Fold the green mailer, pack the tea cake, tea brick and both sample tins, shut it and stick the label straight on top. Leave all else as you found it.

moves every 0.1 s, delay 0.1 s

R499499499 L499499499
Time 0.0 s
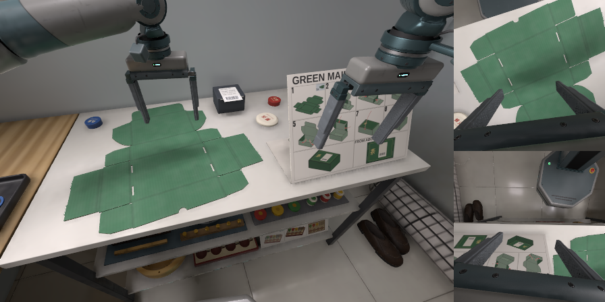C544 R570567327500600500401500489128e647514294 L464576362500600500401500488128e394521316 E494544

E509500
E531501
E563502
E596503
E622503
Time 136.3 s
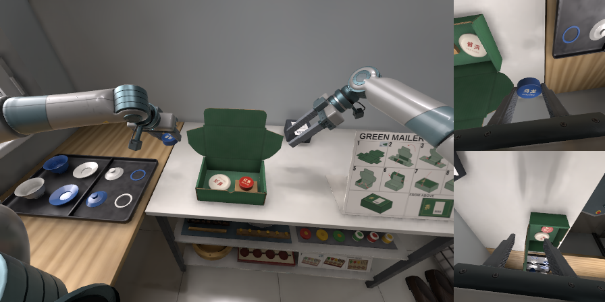C541 R560602386441580510483500401069e623555297 L456605385504581558400500508056e371549325 E520541

L565530478
L565532481e560516547
L565532482e565517544
L565532483e569518540
L565532483e569522535
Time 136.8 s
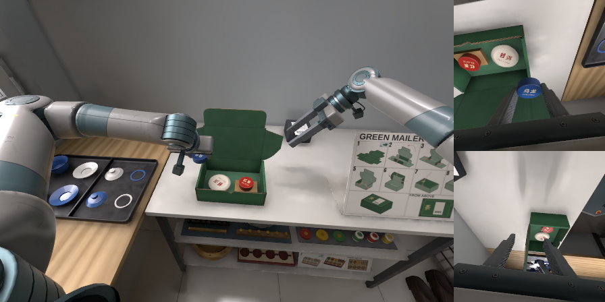C541 R560602386441580510483500401069e622555297 L484619377504582557400500508056e397556345 E520541

L550524487e554518524
L528513492e530511512
Le510506503
hold
hold
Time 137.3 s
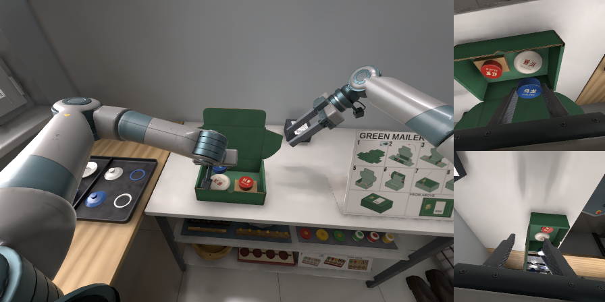C541 R560601386441580510483500401069e622555297 L496625374505582557400500508056e410561351 E520541

L499516500
L499533501
L498545501
L498546501
L499537500
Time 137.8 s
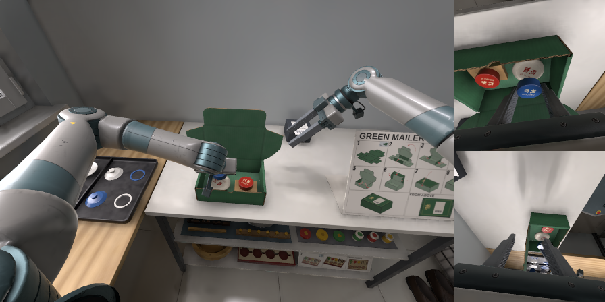C541 R560602386441580510483500401069e622555297 L496639375504582557400500508056e410569349 E520541

L499525499
L500513499
hold
hold
hold
L500500499500500500512
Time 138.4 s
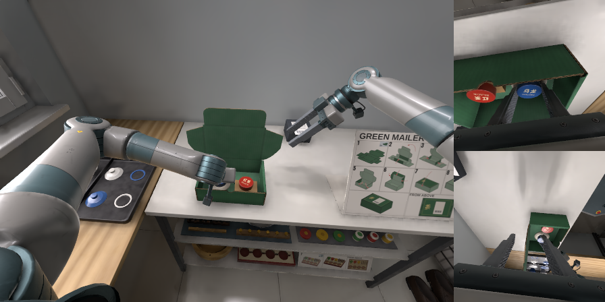C541 R560602386441580510483500401069e622555297 L496646375505582558400500508056e410573349 E520541

hold
hold
hold
L500484499
L500459499
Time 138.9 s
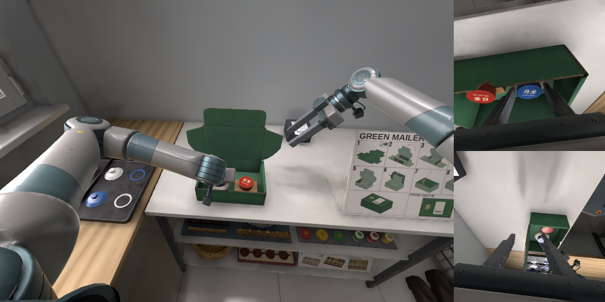C541 R560602386441580510483500401069e622555297 L495646375505582557400500508068e410572349 E520541

L495439500498495498500
L486433500495488496500
L475440501492479493500e484466497
L467452502490472491500e479471494
L462462502488468490500
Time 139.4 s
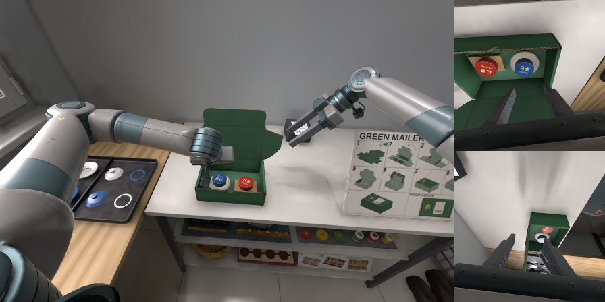C541 R560602386441580510483500401069e622555297 L490622376501585553401506492068e404558348 E520541

L461467502487466489500
L462468503487466489500
L463468503487466489500
L466469503488466489500
L469470505488466489500
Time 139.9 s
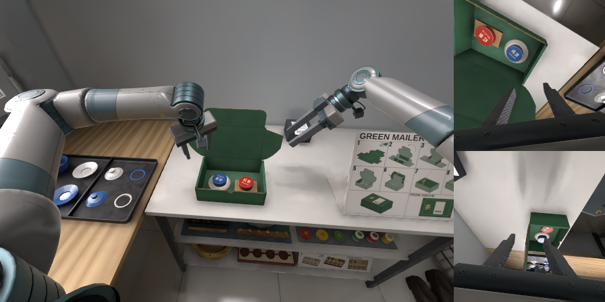C541 R560602386441580510483500401069e622555297 L473608377494594533420515442068e393551342 E520541

L474471508488466490500
L478473511487466490500
L487475515487466489500
L496478522488466489500
R495506499 L507487528489467489500
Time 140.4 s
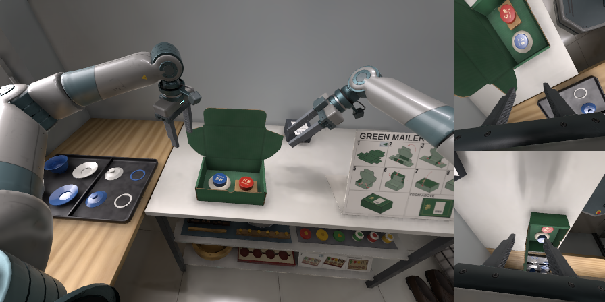C541 R560602386441580510483500401069e623555297 L463596383498599512462510408068e390548340 E520541

R486519501 L516502532489468490500e523502514
R477531503 L518519528491475492500
R472537504 L514535517495485495500
R475531503 L508536506
R485518501500500500500 L504524500
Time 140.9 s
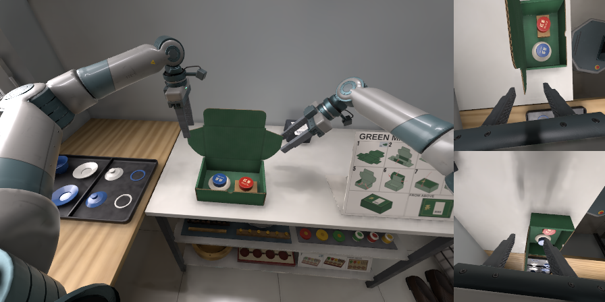C541 R552613387441580509484500401069e617562299 L469602394509600498500498400068e396552344 E520541

hold
hold
hold
hold
hold
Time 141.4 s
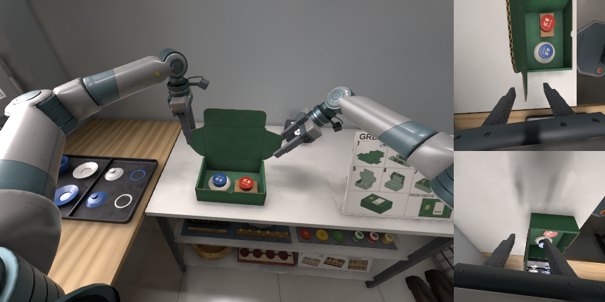C541 R549616388441580509484499401069e616563300 L469607394509600499500499400068e396554344 E520541

hold
R501498499 L499499499
hold
hold
R501499498
hold
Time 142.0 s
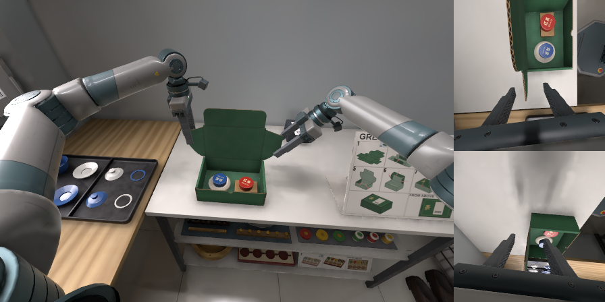C541 R550616388441580509484499401069e616563300 L469607394509600499500499400068e396554344 E520541

hold
R501499498500500500460 L501499498500500500460
R500499499500500500460 L501499498500500500460
R500499499500500500460 L501499499500500500460
R500498499500500500461 L501499499500500501472
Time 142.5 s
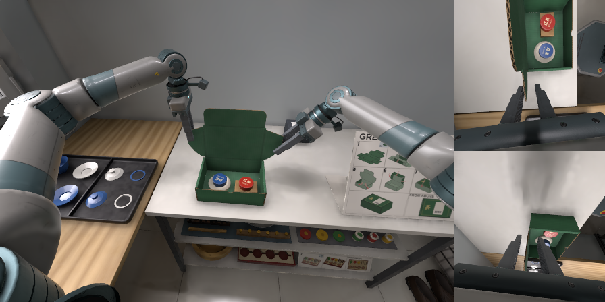C541 R550616388441580509484499401029e616563300 L469607394509600499500499400016e396554344 E520541

hold
hold
hold
hold
R500499496501505500500 L500499496500495500500
R499499493501513500500 L501499493500487500500
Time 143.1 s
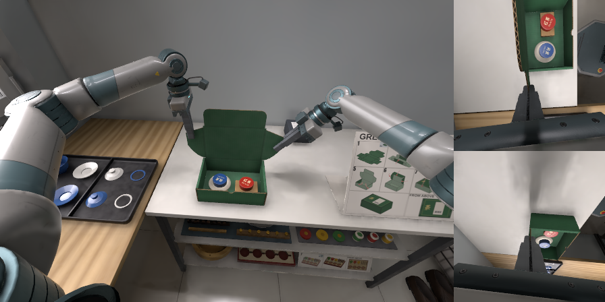C541 R550616388441580510482499402002e617563300 L469607394509600499502499400002e396554344 E520541

R498499490501523500500e530496481 L502499489500477500500
R497499487500530500500 L503499486500470500500
R495499485500533500500 L505499485500466500500
R493499485500533500500 L506499485500466500500e498497499
R492500486500532500500 L506499486500467500500e500498500
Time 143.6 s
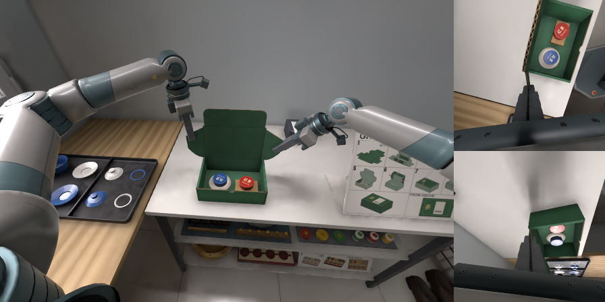C541 R548616384451580535443501418002e631558290 L470606389508600505542501409002e393553343 E520541

R490500487501531500500e504499496 L507499486501467500500e501498502
R489500488501531500500e497517501 L508499487501467500500
R489501488502532501500e490537504 L510500487502467499500
R487502490503536501500e479542511 L512500486503464499500
R486502490505539501500e469538518 L514501485504461498500
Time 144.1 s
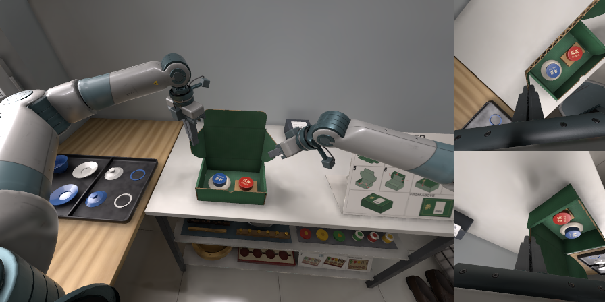C541 R543616379474578557410502456002e630565290 L474606384505599511581502442002e393553343 E520541

R484503491506539502500e461531523 L514502486505460497500
R485503493507537503500e455526525 L514502487506462496500
R486503494507533503500 L513502488506466496500
R489504495508528503500 L511503489507472496500
R493507493512518502500 L507506487512482496500
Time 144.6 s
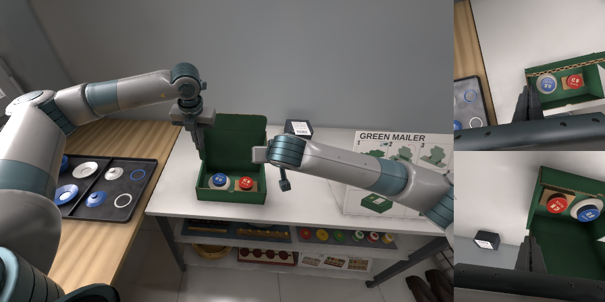C541 R537617376506570571400500509002e612577300 L480608379501597523600500493002e397554345 E520541

R497510490517509500500 L503510484517491497500
R500513487521503499500e501529489 L500514480521497497500
R501514487523501498500e503530486 L499516479523500498500
R502515489523499497500e505529485 L498517482523502499500
R502513491520497496500 L498515485520504500500
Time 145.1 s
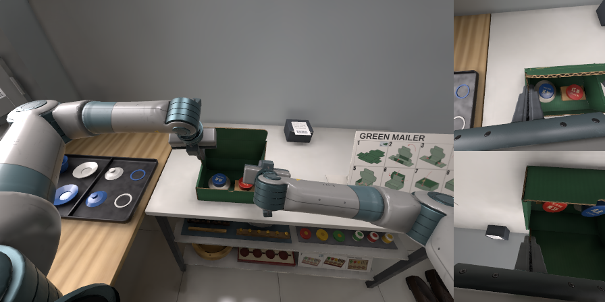C541 R536622372511545589401496515002e611590296 L480614372503585552600497499002e394561343 E520541

R502509493512497497500 L498510489512503500500
R502504495505499498500 L499504493505502500500
L500500497
hold
hold
